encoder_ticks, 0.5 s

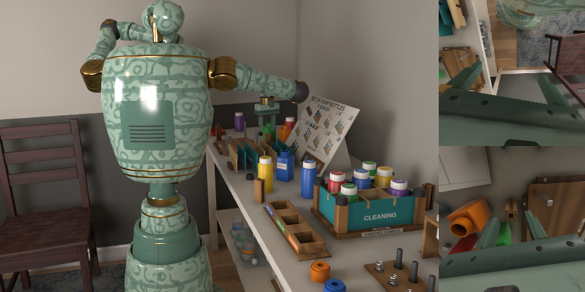R joints 54 67 -50 101 110 -112 40, 459 -426 907, 0 0 -100, -43 90 0, 50. L joints 131 10 -93 121 147 -90 133, 283 -32 1118, 0 0 -100, 0 100 0, 110. Torso joints 327. Base. Camera -1332 -373 1325, 96 10 -27, 9 -100 -4
2657,2810,1480,3201,3297,774,2498,50,3542,2162,991,3424,3720,1019,3562,110,327,0,0,2048

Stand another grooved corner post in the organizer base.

2637,2794,1464,3167,3249,828,2638,50,3541,2162,991,3423,3720,1019,3562,110,327,0,0,2048
